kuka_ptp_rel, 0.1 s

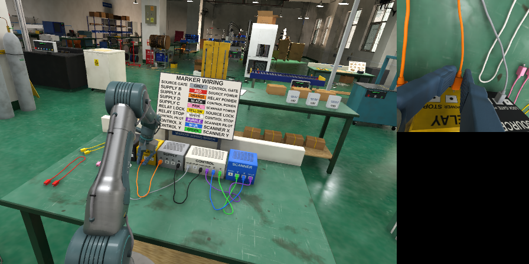R joints 1 35 92 18 52 1, 635 52 846, 5 24 -97, 21 95 24, 14. Torso joints 44. Base. Camera -337 -197 1481, 91 -3 -41, 0 -100 8

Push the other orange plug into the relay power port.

PTP_REL {A1 0.06, A2 0.24, A3 -0.41, A4 -0.04, A5 0.18, A6 0.01}
GRIP(0.0)
